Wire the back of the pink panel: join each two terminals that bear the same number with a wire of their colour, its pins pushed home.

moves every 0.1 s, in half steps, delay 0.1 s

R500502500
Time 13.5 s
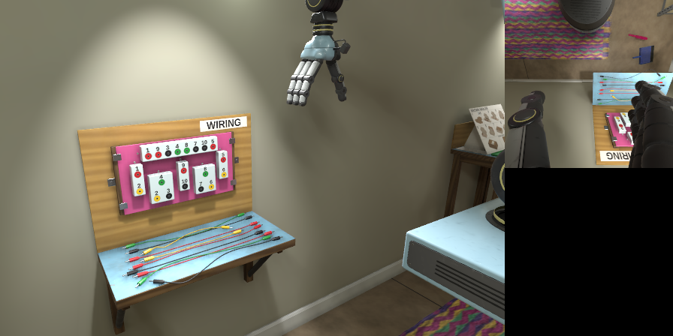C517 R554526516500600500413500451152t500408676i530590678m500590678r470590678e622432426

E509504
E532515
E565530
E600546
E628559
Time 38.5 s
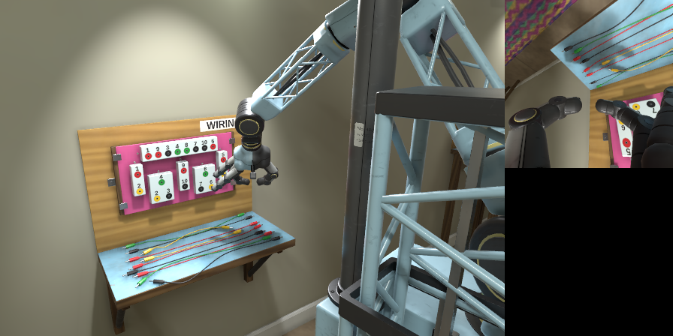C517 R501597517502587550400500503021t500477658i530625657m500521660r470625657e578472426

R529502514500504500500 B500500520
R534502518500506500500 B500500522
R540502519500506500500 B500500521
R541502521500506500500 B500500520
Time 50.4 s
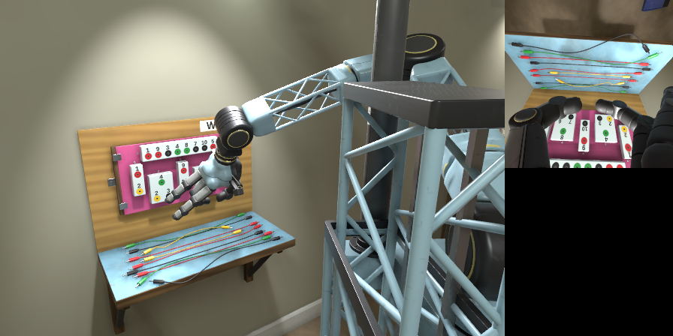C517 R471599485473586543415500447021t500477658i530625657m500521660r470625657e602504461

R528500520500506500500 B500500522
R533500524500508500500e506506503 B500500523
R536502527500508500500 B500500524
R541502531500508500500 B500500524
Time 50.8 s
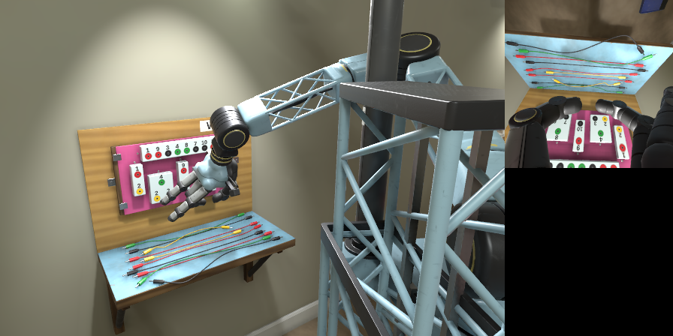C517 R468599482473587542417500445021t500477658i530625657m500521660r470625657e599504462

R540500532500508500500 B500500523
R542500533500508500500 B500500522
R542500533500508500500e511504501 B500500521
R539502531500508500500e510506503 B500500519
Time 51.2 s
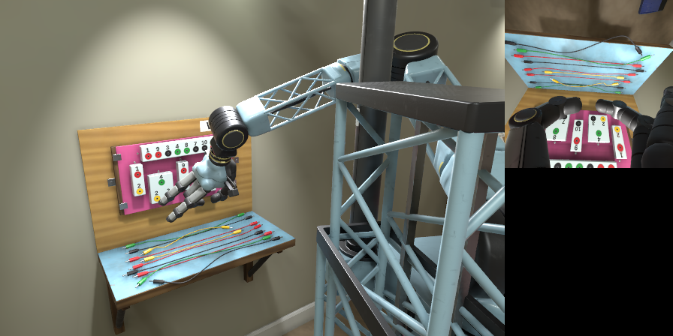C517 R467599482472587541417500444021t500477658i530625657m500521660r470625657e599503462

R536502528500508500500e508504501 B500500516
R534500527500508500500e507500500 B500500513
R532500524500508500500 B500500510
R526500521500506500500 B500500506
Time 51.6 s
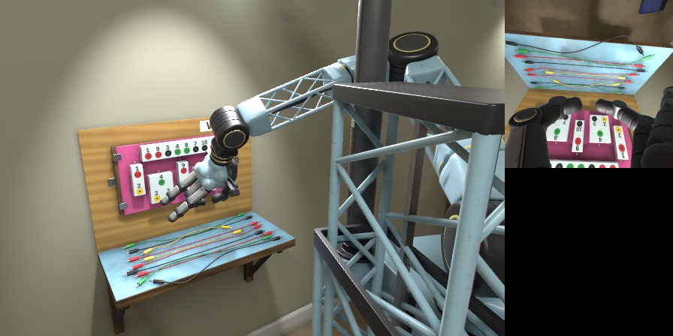C517 R468599482473587542417500445021t500477658i530625657m500521660r470625657e599503463

R523502516500504500500
R518502512500504500500
R514502510
R509500506
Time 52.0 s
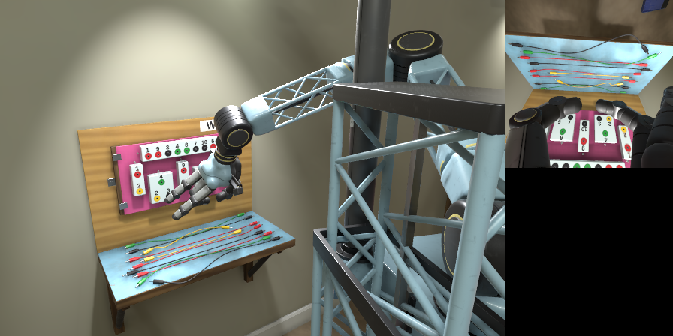C517 R471599485474587542415500447021t500477658i530625657m500521660r470625657e601502462

R508500504
hold
hold
hold
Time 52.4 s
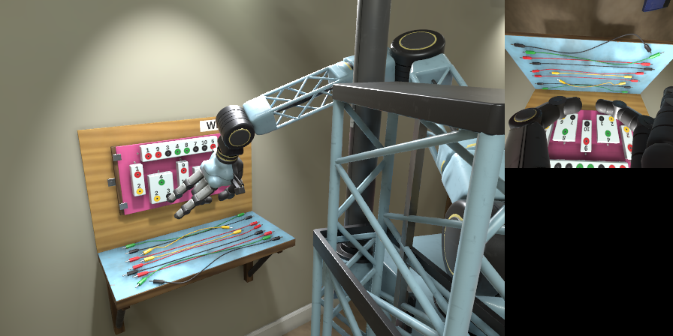C517 R472599486474587542415500447021t500477658i530625657m500521660r470625657e602502462

R502504499
R502514499e481516504
R503530501e481532504
R503546501e481544504
R503554501e479548505
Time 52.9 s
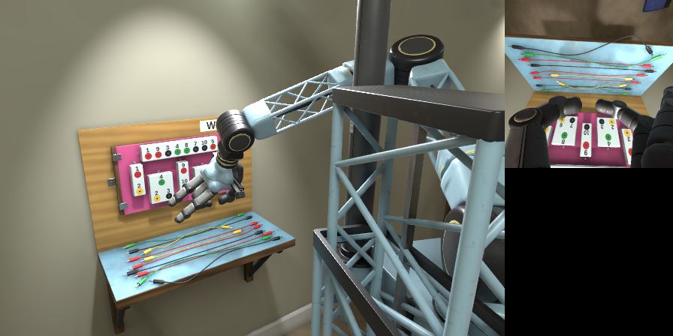C517 R472603486474587542415500447021t500477658i530625657m500521660r470625657e602505462

R502554499e479548505
R503548501e481546504
R503542501e481544501
R502542499e482546502
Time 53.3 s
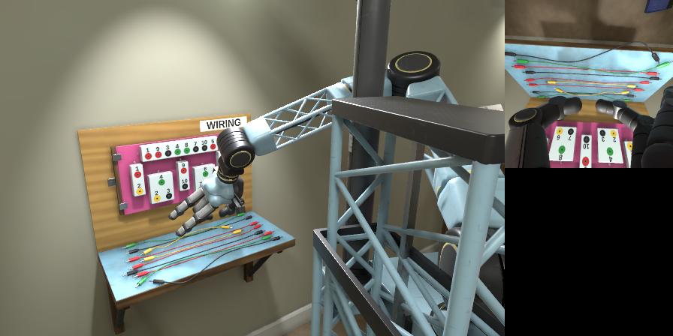C517 R472613486474587542415500447021t500477658i530625657m500521660r470625657e602514463

R502544499e482546502
R503544501e482546502
R503544501e482546502
R503538501e484544501
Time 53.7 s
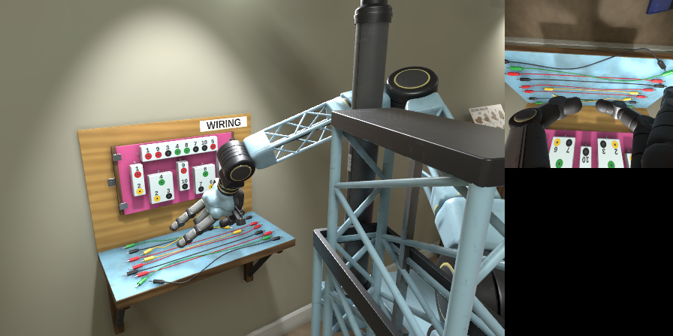C517 R472622486474587542415500447021t500477658i530625657m500521660r470625657e602523463

R502526499e484536498
hold
hold
hold
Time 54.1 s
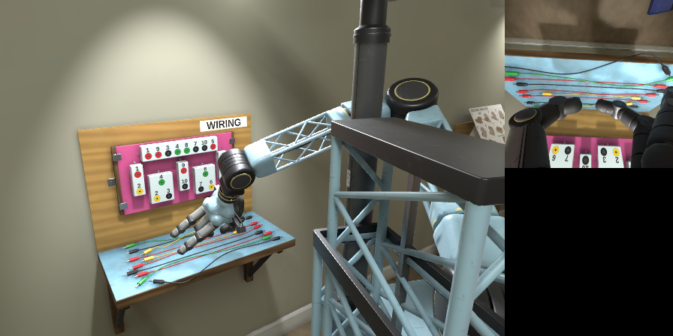C517 R472626486474587542415500447021t500477658i530625657m500521660r470625657e602530462

hold
hold
R505502507500504500500t500498499m500503500
R507504514500508500500t500496499m500505500
R510506525501514502500t500496500m500504500
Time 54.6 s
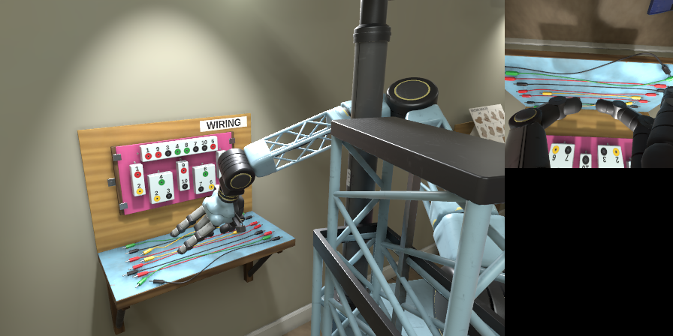C517 R472626486474587543415500448022t500476658i530625657m500521660r470625657e602530462

R513508537503520501500
R516510552503528501500e463506506
R518512563503534501500e458510509
R520514569503538501500e453512510
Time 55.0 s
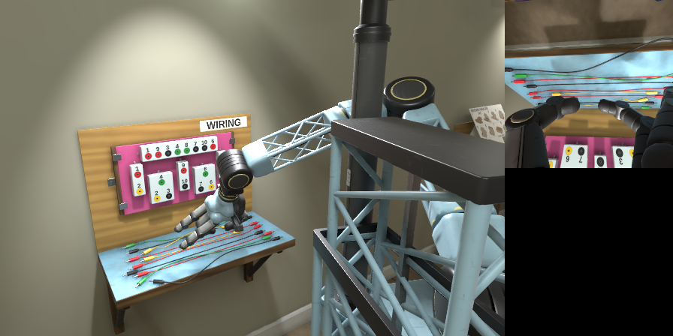C517 R475628494480586547408500460029t500473658i530625657m500525660r470625657e600530462

R521512570504540499500e451512509
R520512571504542499500e448516509
R521512573504542499500e446518510
R518510572506540501500e445522511
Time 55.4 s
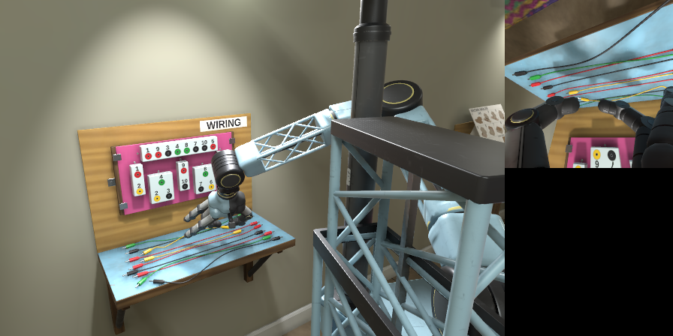C517 R479630508494585552401501487029t500473658i530625657m500525660r470625657e594532464

R517510575506540501500e445524511
R516510574504538502500e445526511
R514508570503536501500e445528511
R513506559504532499500e446528510
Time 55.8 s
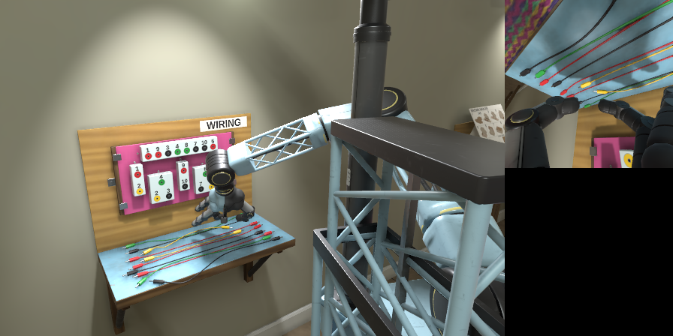C517 R482632523509584553401500516029t500473658i530625657m500525660r470625657e586536466

R508506548504526499500
R508506533503518501500
R506502523503512501500
hold
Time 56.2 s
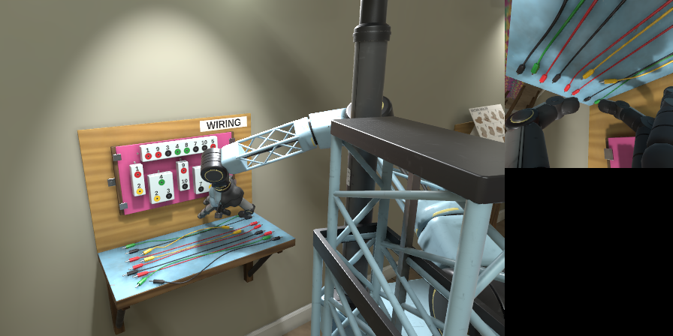C517 R485633534519583552406500534029t500473658i530625657m500525660r470625657e580540468

hold
R503502501
hold
hold
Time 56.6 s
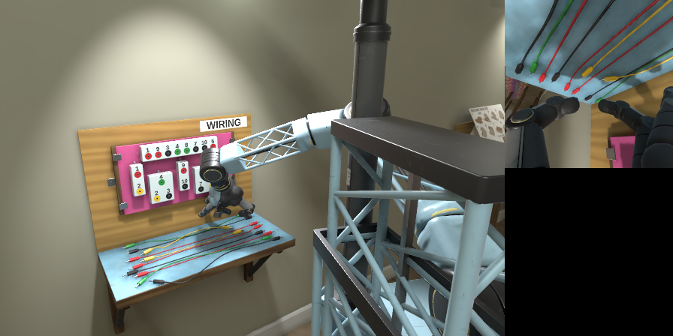C517 R485633535520583552407500537029t500473658i530625657m500525660r470625657e579541468

hold
R503510501499500503500
R503522501502500506500
R506542501505500514500
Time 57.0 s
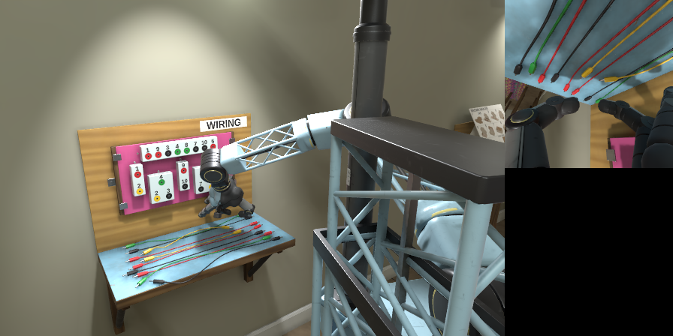C517 R485634535519583552407499537029t500473658i530625657m500525660r470625657e579541468

R504556499507498517500e519528514
R506562501507498517500
R504556499505498514500
R503542498504500509500
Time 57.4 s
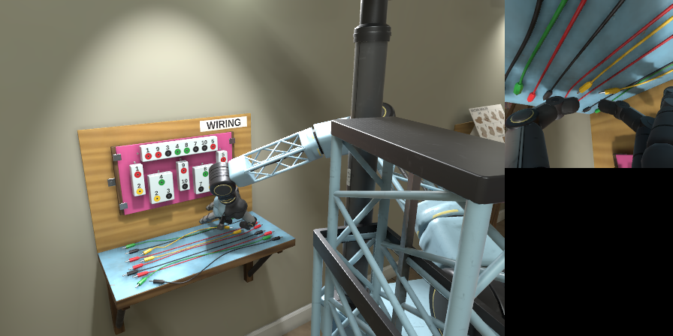C517 R485645535511582556407487536029t500473658i530625657m500525660r470625657e584545470

R502530499
R500522500
R503512501
R502506499
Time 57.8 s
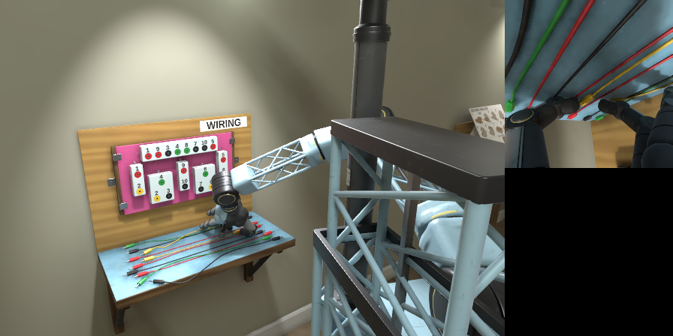C517 R485650535508582557408484536029t500473657i530625657m500525660r470625657e585548471

hold
hold
Rt500498501
hold
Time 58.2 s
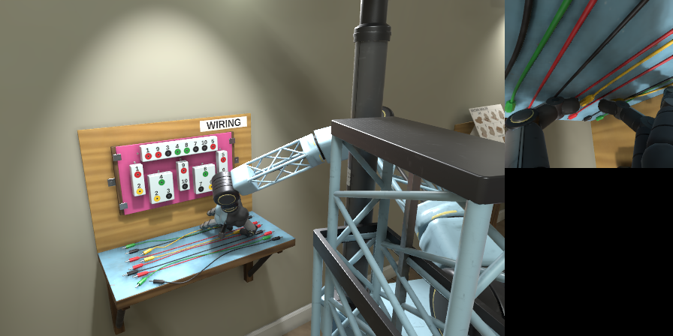C517 R485650535509582557408485536029t500473657i530625657m500525660r470625657e585548471

Rt500500501
Rt500504501m500496500
R499504498m500495500
R498504497t500504501m500495500
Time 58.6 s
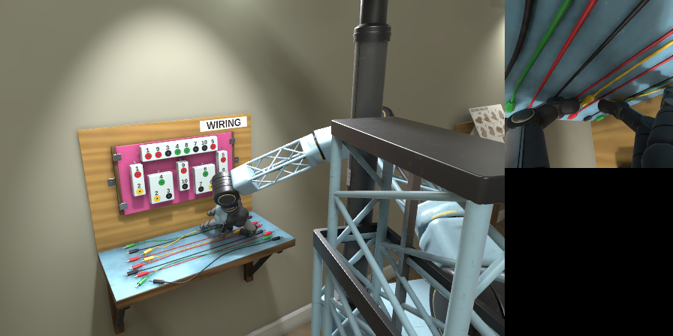C517 R485650535509582557408485536026t500474657i530625657m500524660r470625657e585548471

Rt500503501m500495500
Rt500503500m500495500
Rt500503500m500495500
Rt500503500m500495500
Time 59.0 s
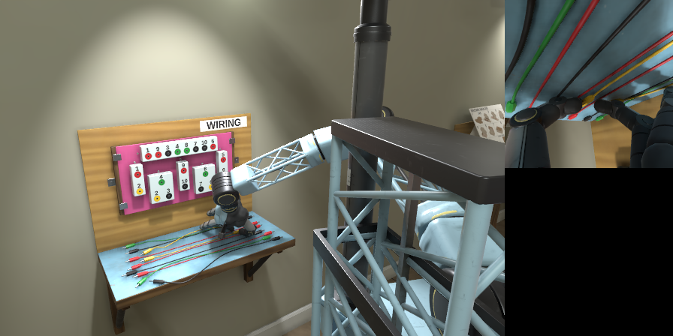C517 R485650535509582557408485536017t500477658i530625657m500518660r470625657e585548471

Rt500504500m500495500
Rm500495500
Rt500504500m500495500
R500502500t500504500m500501500
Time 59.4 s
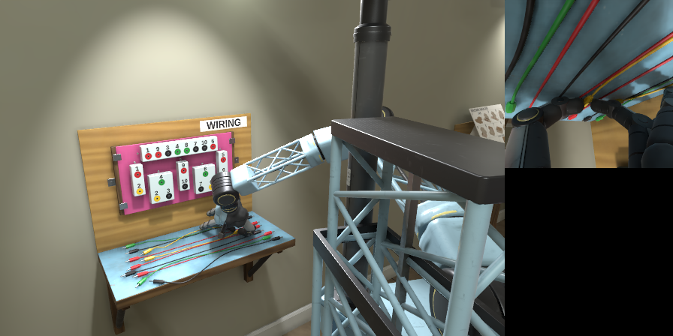C517 R485650535508582557408485536008t500480657i530625657m500512660r470625657e585548471

R500500500t500499500m500499499
R500492500t500505497i500497503m500489494r500497503e491506501
R497482499t500505497i500495505r500495505
R496472498t500506497i500494505r500494505
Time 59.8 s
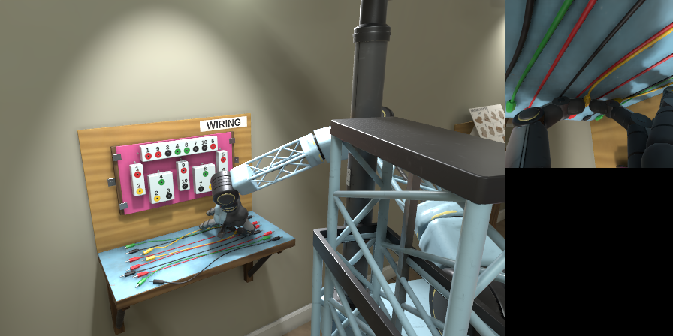C517 R485649535508582557408484536004t500482657i530624658m500509659r470624658e585548471

R493462493t500506498i500495504m500492497r500495504
R493462493t500506498i500497502m500493497r500497502
R494470495t500500502i500509493m500503504r500508493
R498484497t500503502
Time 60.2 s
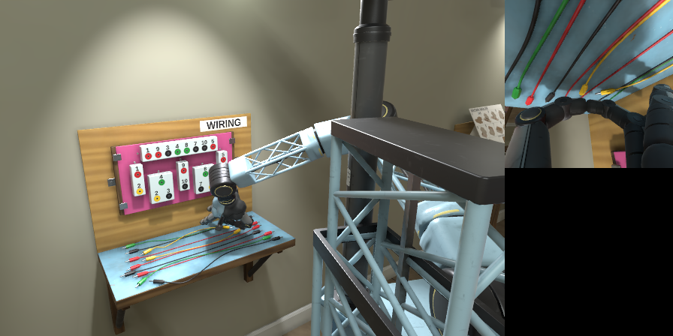C517 R483642534508582557408484536000t500485656i530614666m500504657r470614666e585544470

Rt500505501m500502502
hold
Rt500502498i500501499m500497498r500503497
R502498499m500497498r500504497
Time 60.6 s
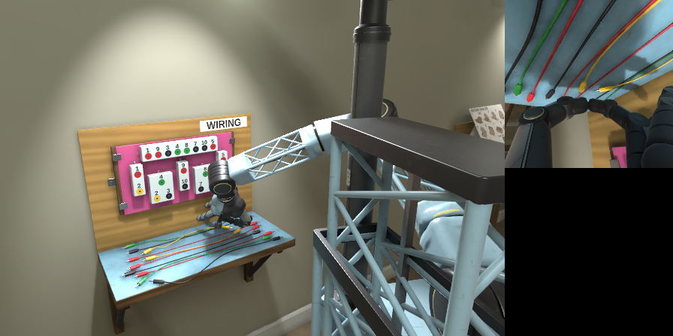C517 R483641534508582557408484536000t500488659i530623658m500508660r470621661e584543469

R503494501t500497499m500502499r500504496
R503488501t500492500i500503497m500510500
R507480503t500490502m500514501
R507474503t500492500
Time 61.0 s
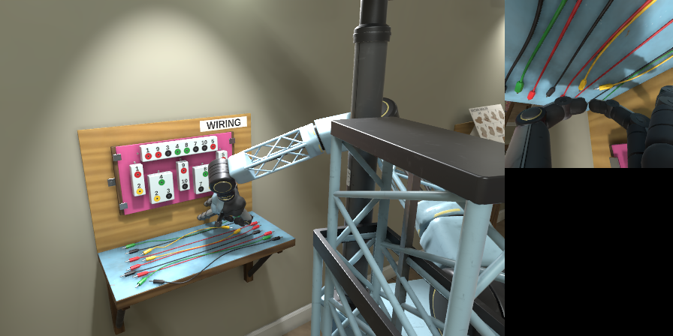C517 R483639534508582557408484536006t500483658i530622660m500512659r470624658e585542469

R508470504i500504496
R505472504
R505480504
R504488502
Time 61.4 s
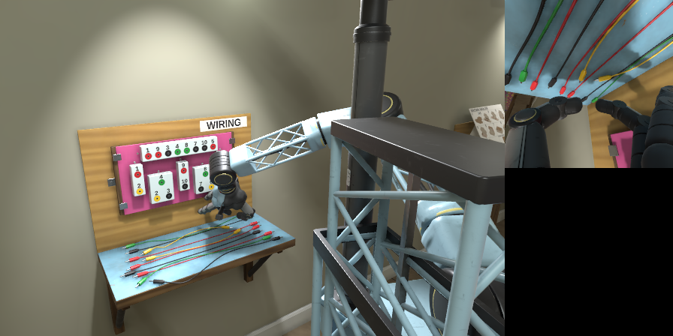C517 R484633534508582557408484536020t500477658i530622659m500521660r470624657e586539467

hold
hold
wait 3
R503510501500498500500t500498500m500501499e487514506
R504524502499494498500e488522511
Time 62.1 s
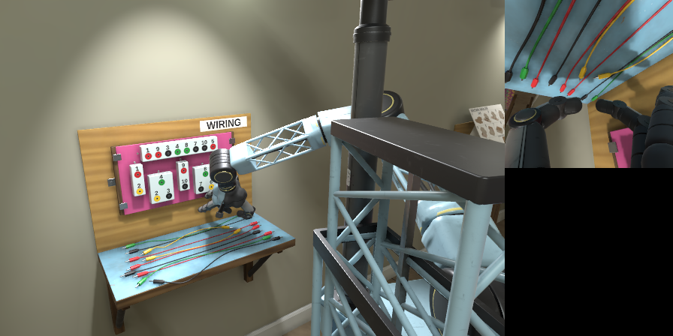C517 R484632535508582557408484536021t500477658i530622659m500521660r470624657e586538467

R505546504498488494500m500501500e487530513
R506562505497486492500e483534514
R505564504497486492500e483536514
R505558504498488494500
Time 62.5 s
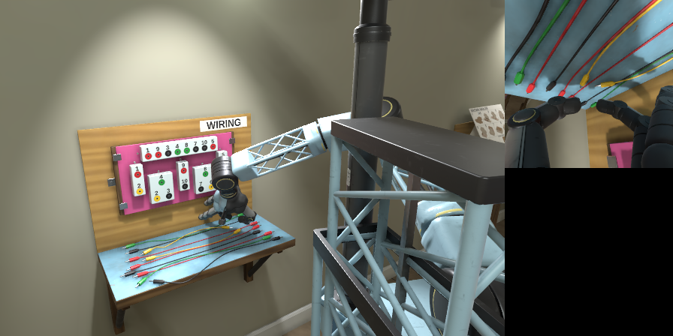C517 R484640535507582557405488529023t500475658i530622659m500522660r470625657e587543469

R504546502
R503532501500496500500
R503520501
R502514499
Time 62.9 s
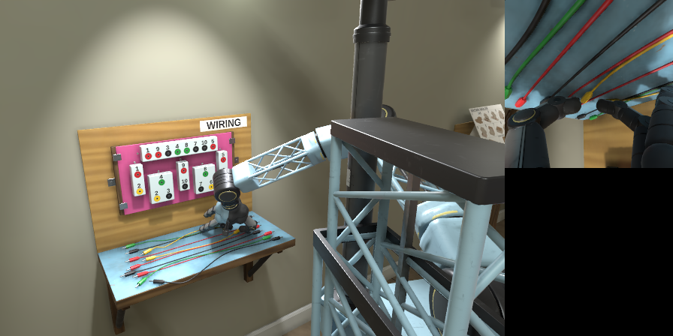C517 R485649536506582556403491524023t500475658i530622659m500522660r470625657e586547471

Ri500503497
R502506499499500498500
Ri500503496
Rt500500501i500504496
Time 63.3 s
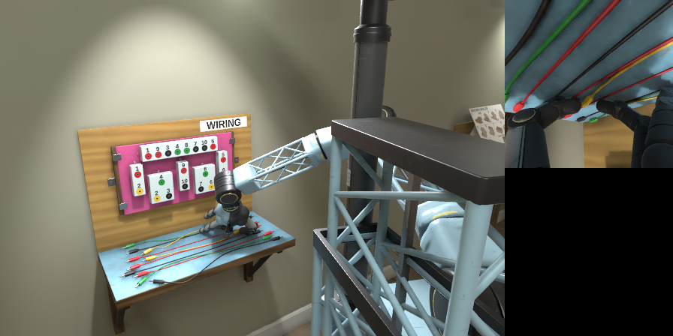C517 R485651536506582556403490524023t500475657i530623659m500522660r470625657e586548471

Ri500504495
Ri500505495
hold
R501504497t500503500i500503497m500496500
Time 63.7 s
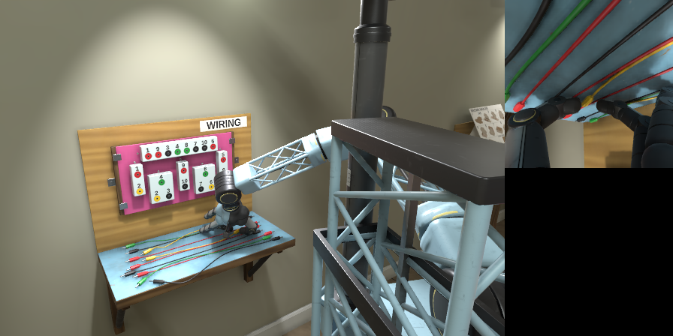C517 R485651536506583556403491524023t500476658i530623659m500522660r470625657e586548471

R497504495t500505500i500502498m500495500
R495504493i500501499m500495500
Rt500504500m500495500
Rt500503500m500495500
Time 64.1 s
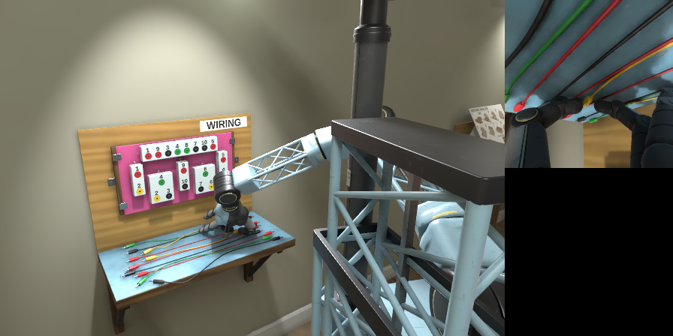C517 R485651536506583556403491524016t500479658i530623658m500518660r470625657e586548471

Rt500503500m500495500
Rt500503500m500495500
Rt500504500m500498500
Rt500503498i500501499m500495497r500499501
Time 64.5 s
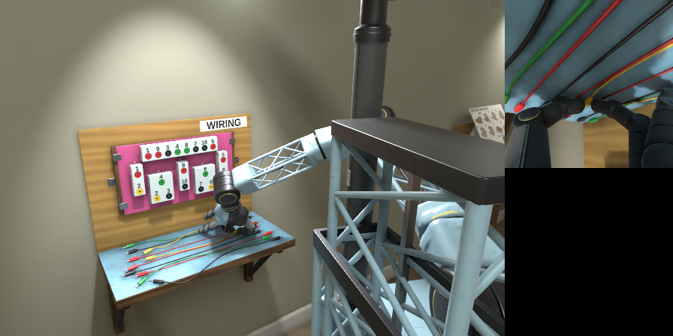C517 R484651535506583556403491524008t500482658i530623659m500513660r470625657e585548471

R502500499t500503498i500499500m500494497r500496503
R501494497i500499501r500495504
R501484497t500503498i500498502m500494497r500495504
R498472494t500504498i500499501m500493497r500497503e488492496
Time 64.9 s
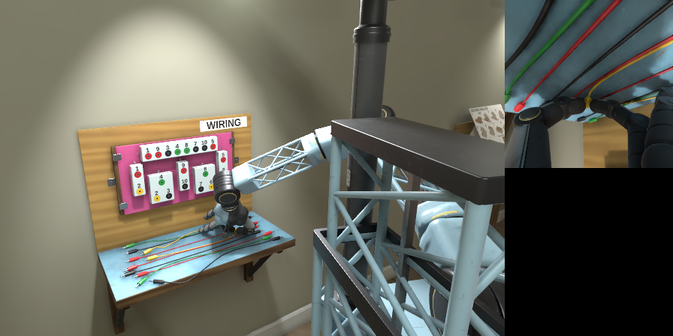C517 R484650535506583556403491524005t500483658i530621660m500511660r470621659e586547471

R494462492t500505498i500498501r500496503
R494462492t500505497i500496503m500492496r500494505
R496470493t500506497i500495504m500491495r500492506
R499482496t500507497i500492506m500490495r500492505
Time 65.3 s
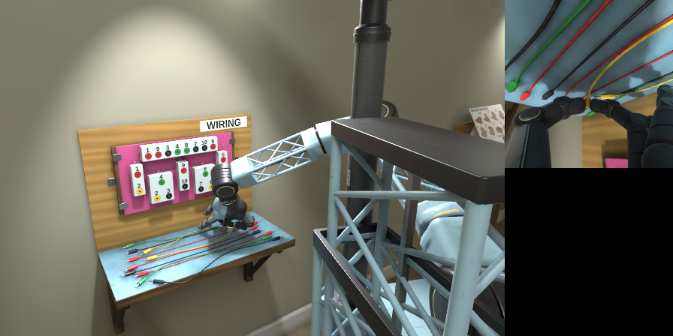C517 R483643534506583556403491524005t500483658i530618663m500511660r470616663e586544470

Rt500507496i500492506m500489494r500492505
Rt500508496m500488494r500492505
Ri500495503r500492505
R502502499i500496502r500492505
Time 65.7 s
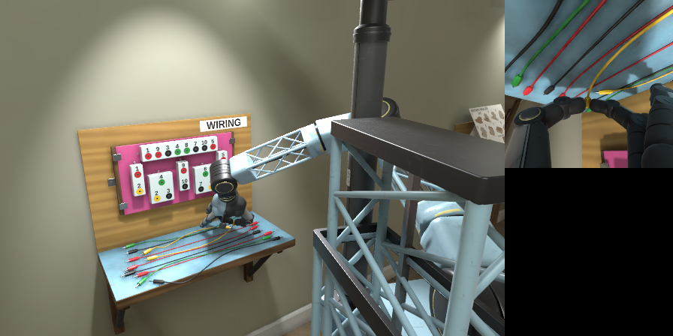C517 R483641533506583556403491524004t500483658i530610669m500511660r470607670e586542469

R499500498t500508495i500496502m500488493r500492504
R494498495501496497500i500495503
R489494491500492493500i500494503r500496502
R483492485502488489500
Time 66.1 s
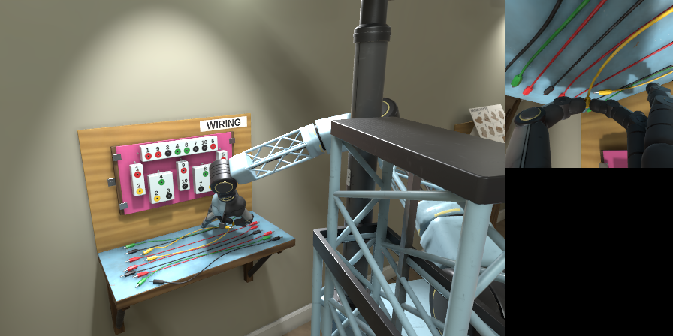C517 R482641533507583556403492523004t500483659i530605672m500511660r470597675e585542469

R476488482502484484500e455498494
R471482479504478481500i500496502r500498500e449496493
R468478478503474476500t500509495i500496502m500487492r500499500e447492490
R471476479503474476500t500511494m500484491
